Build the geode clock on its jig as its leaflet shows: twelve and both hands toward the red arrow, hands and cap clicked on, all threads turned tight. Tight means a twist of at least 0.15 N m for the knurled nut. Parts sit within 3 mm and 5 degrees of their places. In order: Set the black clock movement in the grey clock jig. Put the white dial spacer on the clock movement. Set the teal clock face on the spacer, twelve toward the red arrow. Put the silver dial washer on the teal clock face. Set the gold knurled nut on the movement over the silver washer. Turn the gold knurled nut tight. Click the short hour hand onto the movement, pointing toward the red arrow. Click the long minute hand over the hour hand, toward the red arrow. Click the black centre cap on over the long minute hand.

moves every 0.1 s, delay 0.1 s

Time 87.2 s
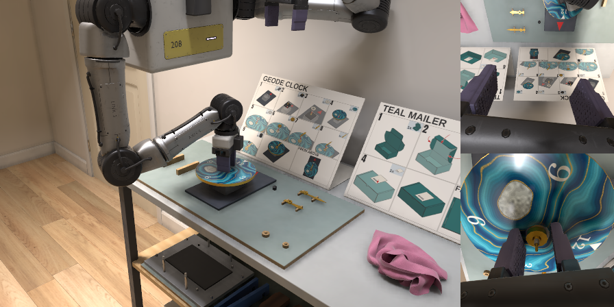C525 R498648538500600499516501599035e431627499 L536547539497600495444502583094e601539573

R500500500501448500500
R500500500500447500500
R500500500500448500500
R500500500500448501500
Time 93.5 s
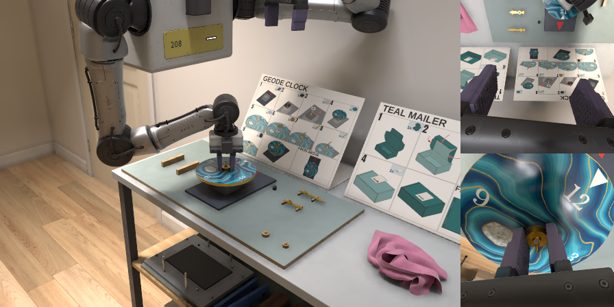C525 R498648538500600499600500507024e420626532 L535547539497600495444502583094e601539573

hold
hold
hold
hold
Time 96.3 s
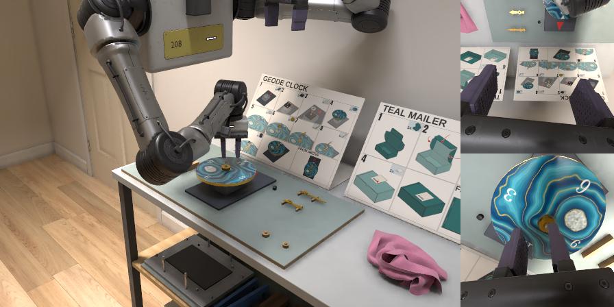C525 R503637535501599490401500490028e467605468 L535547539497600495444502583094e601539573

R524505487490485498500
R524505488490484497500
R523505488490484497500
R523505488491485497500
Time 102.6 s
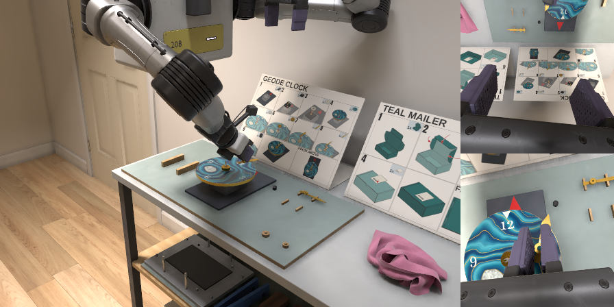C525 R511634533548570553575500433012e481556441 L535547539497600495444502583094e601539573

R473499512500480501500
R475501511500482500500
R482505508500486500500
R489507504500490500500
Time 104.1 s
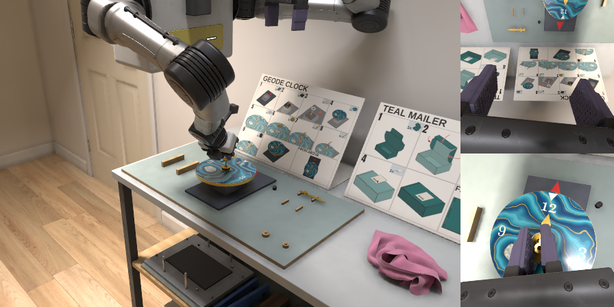C525 R499636539529571565591500460012e487554445 L535547539497600495444502583094e601539573

R501501506
R500502504500500500504
R500504501
R500505500
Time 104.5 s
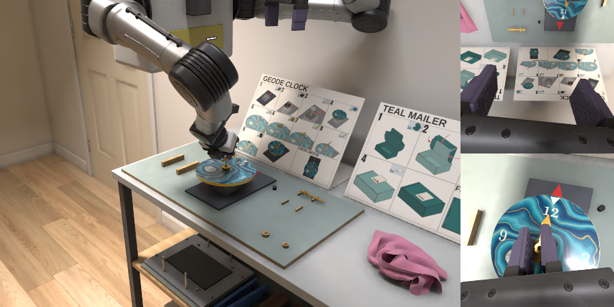C525 R499637541529571565591500460012e488555446 L535547539497600495444502583094e601539573

R500506500
R500506500
R500506500
R500506500
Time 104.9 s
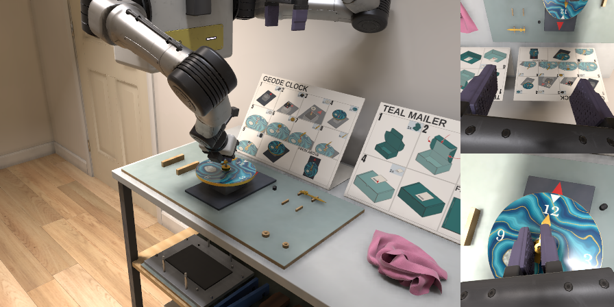C525 R499640541529571565591500460012e487557446 L535547539497600495444502583094e601539573

R500506500
R500505500
R500503500
hold
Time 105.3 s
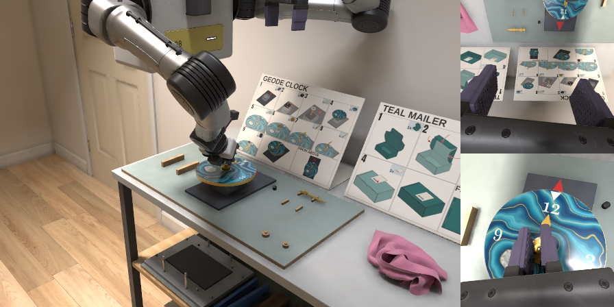C525 R499642541529570565591500460012e487559447 L535547539497600495444502583094e601539573

hold
R500503500500500500490
R500504500
R500506500
R500507500
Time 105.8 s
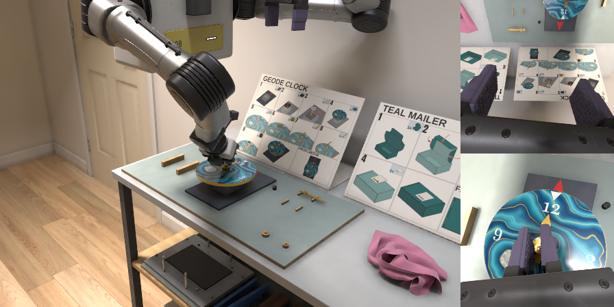C525 R499642541529570565592500460012e486559446 L535547539497600495444502583094e601539573

R500507500
R501508500
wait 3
R500505500
R500502500
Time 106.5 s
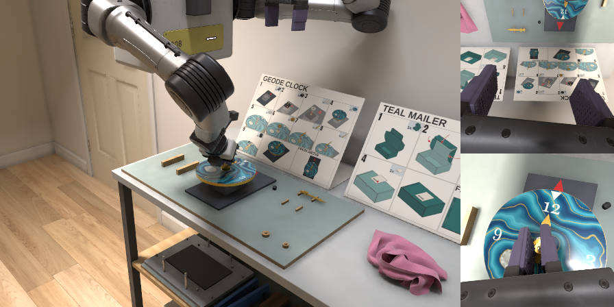C525 R499642541529570566592500460011e486560446 L535547539497600495444502583094e601539573

R500500500
R500499500
hold
hold
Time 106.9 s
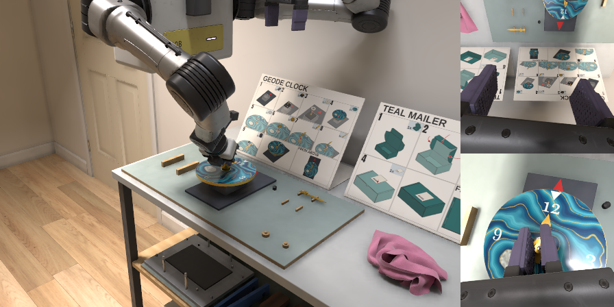C525 R499642541529570565592500460011e486559446 L535547539497600495444502583094e601539573

hold
hold
hold
R500499500500500500512
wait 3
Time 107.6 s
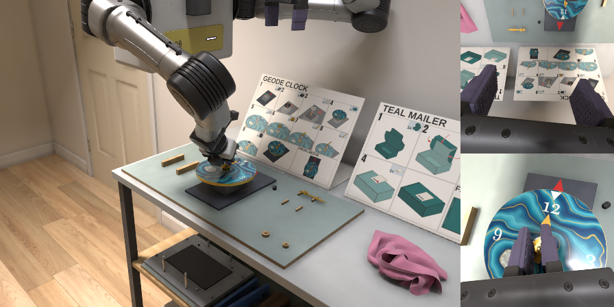C525 R499642541529570565592500460021e487559447 L535547539497600495444502583094e601539573

hold
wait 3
R500492500500501500505
R502484500500502500500
R508483498500506500500
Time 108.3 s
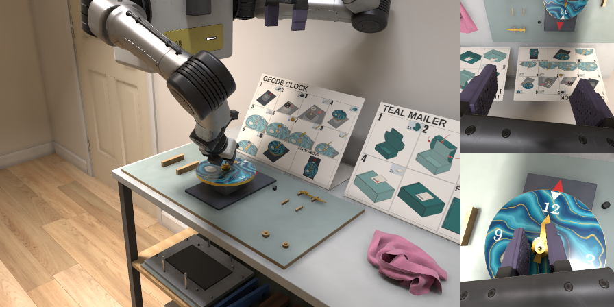C525 R499639541529570565591500459024e487556446 L535547539497600495444502583094e601539573

R514488497500511500500
R521494496500516500500
R526500496500518500500
R528503496500519500500
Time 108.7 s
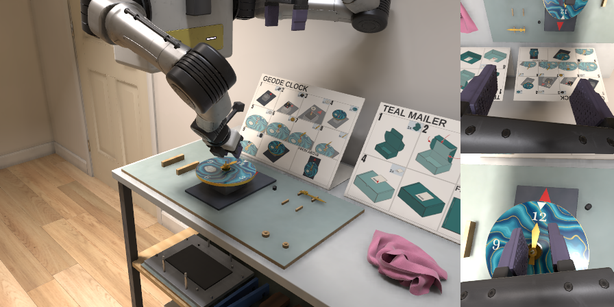C525 R506635540540571558582500443028e486557446 L535547539497600495444502583094e601539573

R528505495500519500500
R529505494500519500500
R529505494500518500500
R528506494500519500500
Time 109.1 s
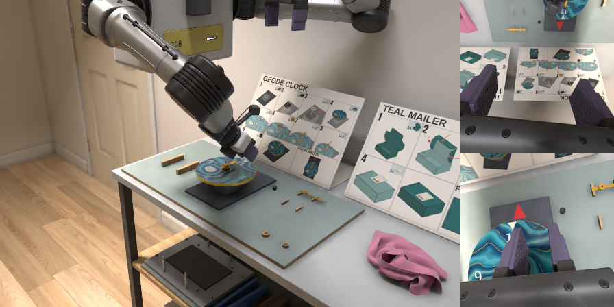C525 R519637537554571545563500423028e486563448 L535547539497600495444502583094e601539573

R528506494500519499500
R528505495500519499500
R528505495500519500500
R527505494500519500500
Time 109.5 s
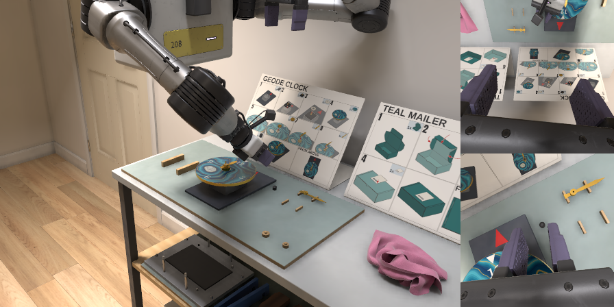C525 R531640535565570528540500408028e487570452 L535547539497600495444502583094e601539573

R527505493500519500500
R527505494500519499500
R527506494500518499500
R526507494500518500500
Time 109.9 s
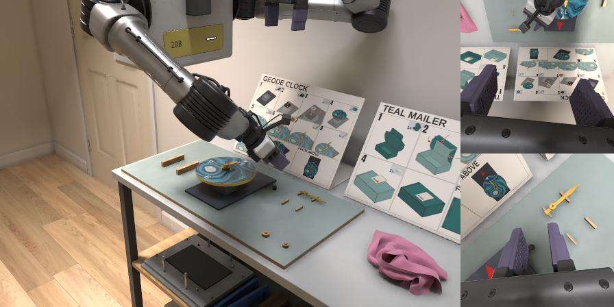C525 R542642533571570510513500401028e489576458 L535547539497600495444502583094e601539573

R525507494500519500500
R525508494499519500500
R524511494499519500500
R522514495500519500500
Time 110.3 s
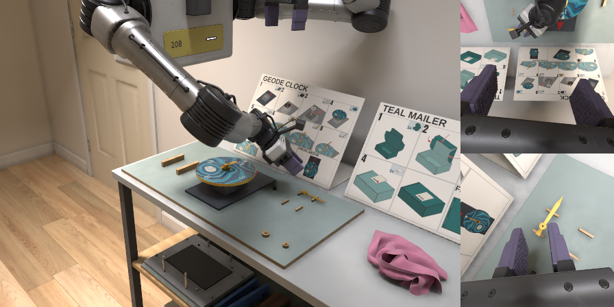C525 R553645530570570489485500401028e492582467 L535547539497600495444502583094e601539573

R518517495500518500500
R511516497500514500500
R504512498500509499500
R501506499500505499500
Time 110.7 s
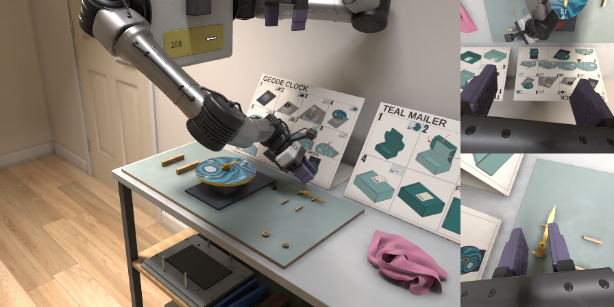C525 R560652528566570474463500407028e492588475 L535547539497600495444502583094e601539573

R500503499
hold
hold
hold
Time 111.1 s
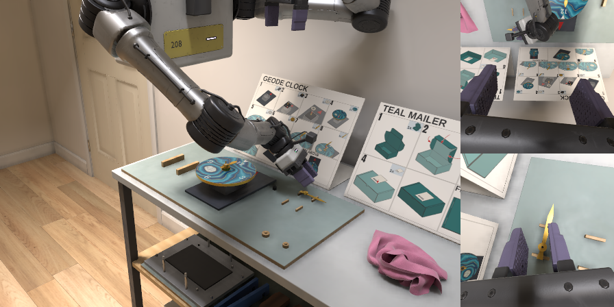C525 R560653528566570472460500408028e492589476 L535547539497600495444502583094e601539573

hold
R500508500
R500515499
R499518500
R499515500
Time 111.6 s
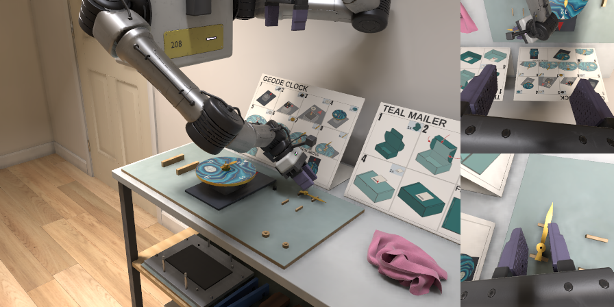C525 R560657528566570472460500408028e491591477 L535547539497600495444502583094e601539573

R500509500
hold
R500500500
R499500500500500500494
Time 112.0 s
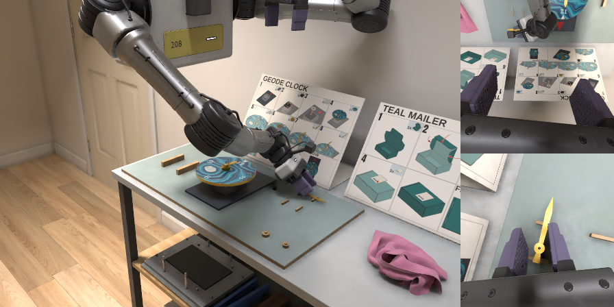C525 R560660528566570472460500408028e491592478 L535547539497600495444502583094e601539573

hold
hold
hold
hold
R500500500500500501494
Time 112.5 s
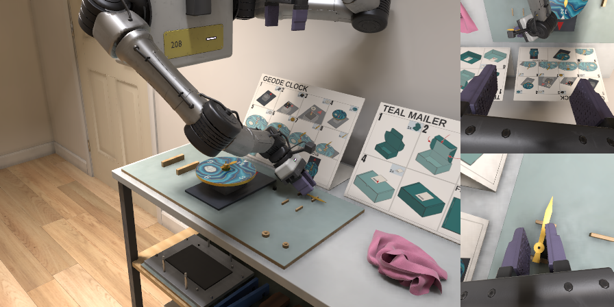C525 R560660528566570472460500408022e491593478 L535547539497600495444502583094e601539573

hold
R501500500500500500494
hold
R500500500500500500496
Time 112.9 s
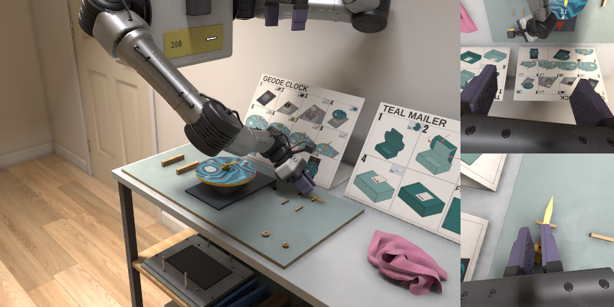C525 R560660528565570472460500408012e491592478 L535547539497600495444502583094e601539573

hold
R500500500500500500496
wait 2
R499492500500497500500
R499483501500494500500
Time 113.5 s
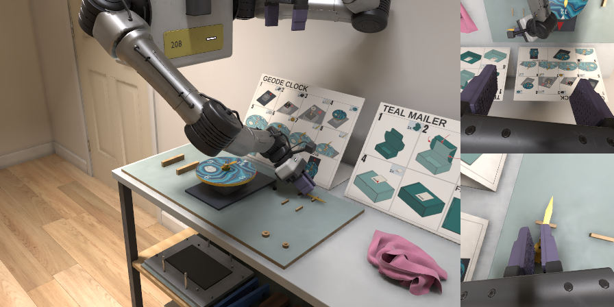C525 R560659528566570473462500408012e491592477 L535547539497600495444502583094e601539573

R497475501500488500500
R495472503500483500500
R489472503500481500500
R484474504500480500500
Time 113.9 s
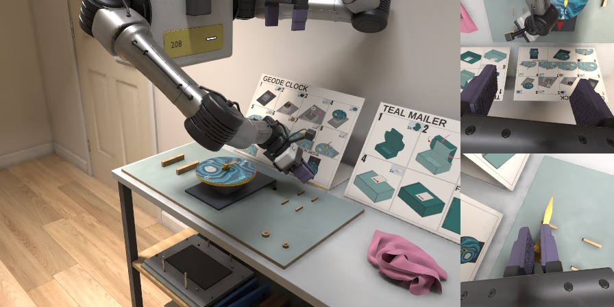C525 R557648529570570488483500402012e492583467 L535547539497600495444502583094e601539573

R480477505500480500500
R477481505500480500500
R474485505500480500500
R471488505500480500500
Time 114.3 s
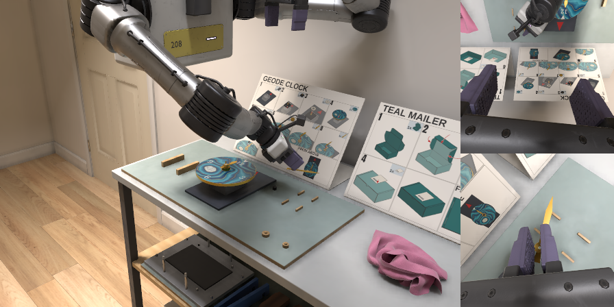C525 R547639531571570509512500401012e490573457 L535547539497600495444502583094e601539573

R470491505500481500500
R469493505500481500500
R469494505500480500500
R468496505501480500500
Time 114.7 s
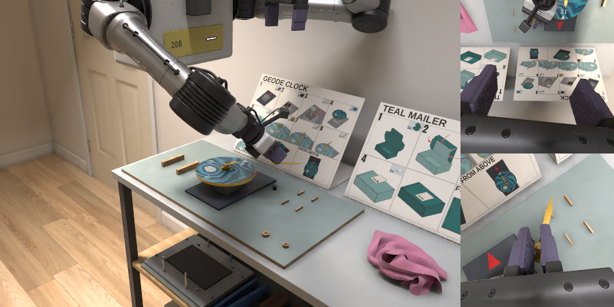C525 R534636533566570528540499408012e486566449 L535547539497600495444502583094e601539573

R467497505501480500500
R467498505500480500500
R468498505500480501500
R468498505500480501500
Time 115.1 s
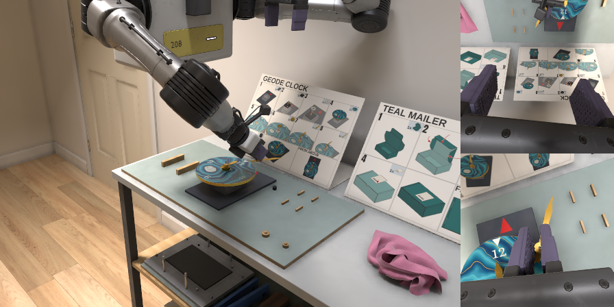C525 R520635535555570546565500424012e483561444 L535547539497600495444502583094e601539573

R467498505500481500500
R466498505500481500500
R467499504500481500500
R470501503500481500500
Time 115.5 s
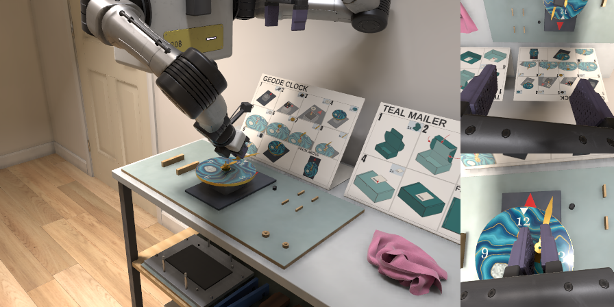C525 R506634537540570560583500445012e483556442 L535547539497600495444502583094e601539573

R478504503500485501500
R487507502500490501500
R495506501500495500500
R498503500500498500500
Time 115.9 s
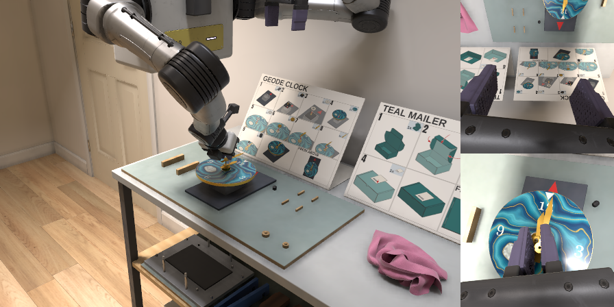C525 R499636538529570565591500459012e484554443 L535547539497600495444502583094e601539573

hold
hold
hold
R500500503
R501500505
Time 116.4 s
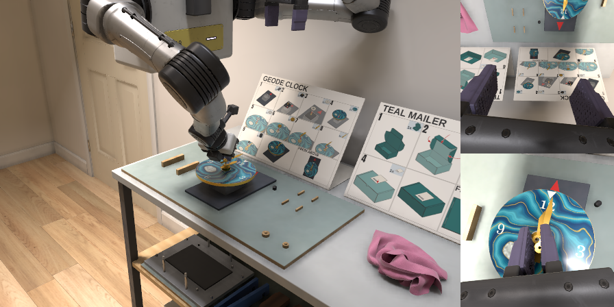C525 R499636538529570565592500460012e484554443 L535547539497600495444502583094e601539573

R501500506500501500500
R500501506
R500501506
R500503504
